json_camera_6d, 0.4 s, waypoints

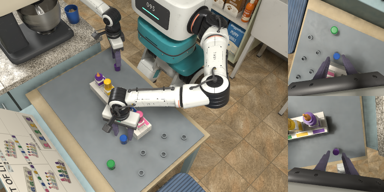R -136 -178 1272, -1 57 82, -36 -77 53, 50. L -83 157 1041, 0 57 82, -95 -27 18, 50. Base. Camera 1019, 1 -57 -82
{"right": {"position": [-0.136, -0.178, 1.272], "rotation": [-0.934, 0.289, -0.212, -0.358, -0.766, 0.533], "gripper": 0.050}, "left": {"position": [-0.083, 0.157, 1.041], "rotation": [-0.326, 0.774, -0.543, -0.945, -0.270, 0.183], "gripper": 0.050}, "base": [0.000, 0.000, 0.000]}

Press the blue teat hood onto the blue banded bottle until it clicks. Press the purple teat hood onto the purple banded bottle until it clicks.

{"right": {"position": [-0.136, -0.152, 1.312], "rotation": [-0.934, 0.290, -0.210, -0.358, -0.768, 0.531], "gripper": 0.050}, "left": {"position": [-0.086, 0.182, 1.080], "rotation": [-0.327, 0.774, -0.542, -0.945, -0.270, 0.184], "gripper": 0.050}, "base": [0.000, 0.000, 0.000]}
